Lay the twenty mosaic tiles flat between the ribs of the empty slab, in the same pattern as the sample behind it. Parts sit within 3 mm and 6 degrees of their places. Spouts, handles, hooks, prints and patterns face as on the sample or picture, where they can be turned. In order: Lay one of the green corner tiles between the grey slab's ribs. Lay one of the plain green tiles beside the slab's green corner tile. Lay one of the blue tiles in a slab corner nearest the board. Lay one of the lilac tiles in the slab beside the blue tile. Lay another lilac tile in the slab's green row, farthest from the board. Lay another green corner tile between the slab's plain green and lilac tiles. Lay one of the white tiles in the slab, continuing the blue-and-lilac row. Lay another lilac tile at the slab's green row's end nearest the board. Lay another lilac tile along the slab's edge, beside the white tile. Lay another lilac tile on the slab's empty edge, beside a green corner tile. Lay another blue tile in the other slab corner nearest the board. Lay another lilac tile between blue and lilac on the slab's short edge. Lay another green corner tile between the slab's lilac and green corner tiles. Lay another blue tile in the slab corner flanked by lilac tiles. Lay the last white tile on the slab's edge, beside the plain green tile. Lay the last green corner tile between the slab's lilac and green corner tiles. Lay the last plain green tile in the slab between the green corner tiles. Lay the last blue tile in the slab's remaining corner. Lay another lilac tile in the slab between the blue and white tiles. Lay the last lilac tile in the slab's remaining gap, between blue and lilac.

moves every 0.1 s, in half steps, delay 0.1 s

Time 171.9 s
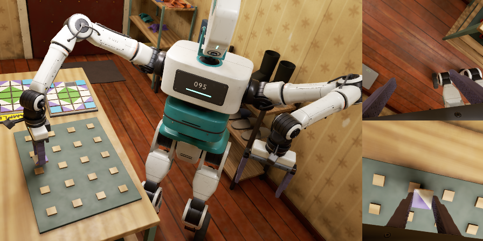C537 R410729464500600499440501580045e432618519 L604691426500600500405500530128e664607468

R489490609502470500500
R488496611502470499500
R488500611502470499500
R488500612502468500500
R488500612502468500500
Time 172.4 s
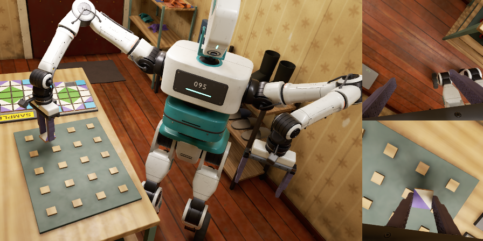C537 R407727494500600499419501559045e430615548 L604691426500600500404500530128e664607468

R488500612504470501500e525474562
R488500612504470501500e530472553
R486498612502470500500e531476555
R486498612502470500500
R488500612502470500500
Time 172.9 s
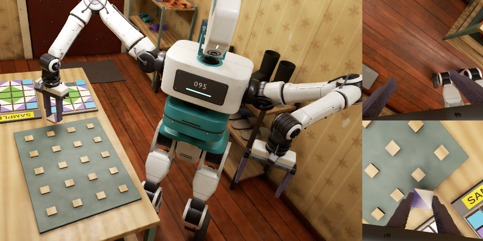C537 R404727524500600499406500533045e437609567 L604691426500600500404500530128e664607468

R488500612502470500500
R486498610502470500500
R488500611502468499500
R488500611502468499500
R486500610502468500500
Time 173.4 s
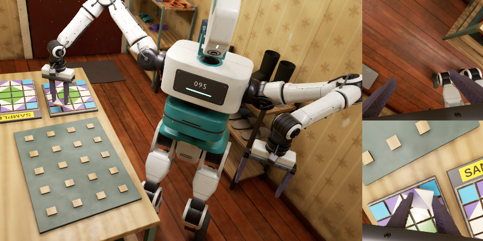C537 R400727555500600499400500504045e446608582 L604691426500600500404500530128e665607468

R488500611502468500500
R488500611502470500500
R488500611502470500500
R488502611500468500500
R489506607500468500500
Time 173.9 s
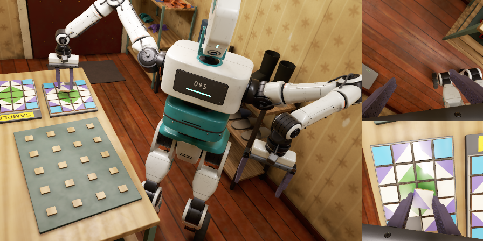C537 R397727588500600499404500472045e456615599 L604691426500600500404500530128e665607468

R490512596502472500500
R491516582502476500500
R493518558502484500500
R495520534502490500500
R496514516
